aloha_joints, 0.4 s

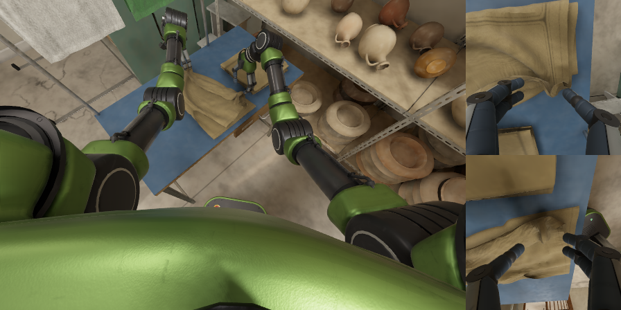R joints -18 44 61 31 -77 152, 683 65 901, -18 14 -97, -63 -78 0, 60, tips 0 -39 145, 12 38 146, -12 38 146. L joints 9 50 51 -20 -66 -149, 785 370 900, -1 1 -100, 79 62 0, 61, tips 0 40 146, 12 -38 147, -12 -38 146. Torso joints 570. Base. Camera 91 10 1549, 35 6 -94, 16 -99 0
[0.157, 0.871, 0.887, -0.357, -1.151, -2.595, 0.48, 0.000, 0.040, 0.146, 0.012, -0.038, 0.147, -0.012, -0.038, 0.146, -0.322, 0.766, 1.070, 0.535, -1.337, 2.661, 0.47, 0.000, -0.039, 0.145, 0.012, 0.038, 0.146, -0.012, 0.038, 0.146, 0.570, 0.000, 0.000, 0.000]

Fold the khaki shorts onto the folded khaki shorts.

[0.158, 0.865, 0.919, -0.350, -1.171, -2.592, 0.48, 0.000, 0.040, 0.146, 0.012, -0.039, 0.147, -0.012, -0.039, 0.147, -0.326, 0.761, 1.100, 0.513, -1.347, 2.666, 0.48, 0.000, -0.039, 0.145, 0.012, 0.038, 0.147, -0.012, 0.038, 0.146, 0.570, 0.000, 0.000, 0.000]
